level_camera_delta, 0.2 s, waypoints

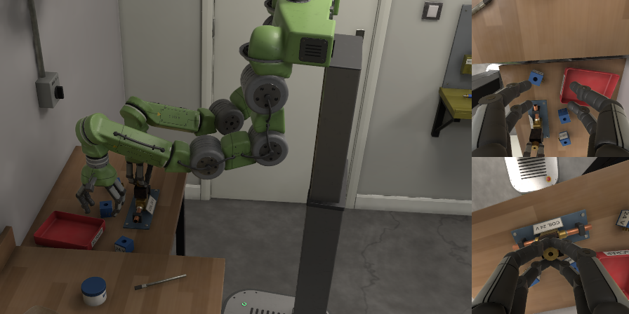R -266 1053 1517, 1 100 0, -30 0 -95, 0, tips 19 -5 146, 18 6 147, -18 5 147, -18 -6 147. L -340 995 1298, 0 100 1, -99 0 13, 60, tips 18 38 147, 18 -38 147, -18 -38 147, -18 38 147. Base. Camera 1164, 2 53 85, 100 -4 0

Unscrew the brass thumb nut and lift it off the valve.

R500500500499445501500t500507496i500486494m500486493r500515493 L500500500500500500501t500500500i500499500m500499500r500500500
